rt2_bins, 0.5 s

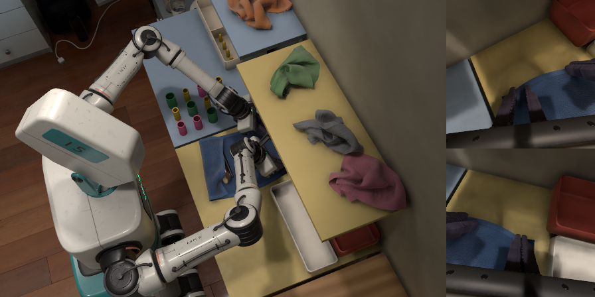R 581 54 23, 50 5 -86, 11 -99 0, 3. L 595 185 19, 47 -19 -86, -38 -93 0, 22. Base. Camera 267 -600 1515, 9 46 -88, 93 -35 -9

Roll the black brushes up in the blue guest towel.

0 128 128 128 128 128 128 254 127 125 127 127 129 128 233 128 128 128
